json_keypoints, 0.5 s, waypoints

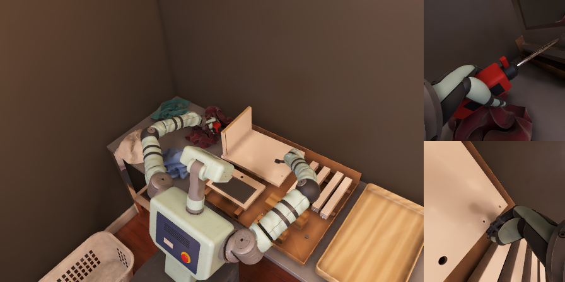R 711 -99 66, 0 0 -100, 98 19 0, 0, tips 10 34 103, 19 40 104, 4 41 105. L 703 418 71, 17 -27 -95, -98 -1 -18, 17, tips 9 -17 107, 18 -51 100, 4 -41 98. Base. Camera -337 -603 1373, 50 52 -69, 65 -75 -9
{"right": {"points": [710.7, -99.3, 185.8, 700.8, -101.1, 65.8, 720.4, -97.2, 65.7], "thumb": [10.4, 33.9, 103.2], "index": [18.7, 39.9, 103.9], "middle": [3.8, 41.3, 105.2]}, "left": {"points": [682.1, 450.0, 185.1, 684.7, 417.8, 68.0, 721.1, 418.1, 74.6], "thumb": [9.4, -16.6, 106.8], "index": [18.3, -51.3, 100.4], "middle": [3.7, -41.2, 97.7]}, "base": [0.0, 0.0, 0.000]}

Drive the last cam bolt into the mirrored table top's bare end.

{"right": {"points": [689.9, -125.0, 235.0, 679.8, -127.0, 115.1, 699.5, -123.1, 115.0], "thumb": [10.2, 36.3, 102.4], "index": [17.8, 40.0, 104.0], "middle": [3.4, 40.4, 104.4]}, "left": {"points": [678.5, 483.3, 291.9, 688.7, 451.3, 176.2, 709.6, 451.5, 180.0], "thumb": [11.4, -38.8, 103.5], "index": [16.3, -29.3, 89.0], "middle": [4.9, -29.7, 89.5]}}
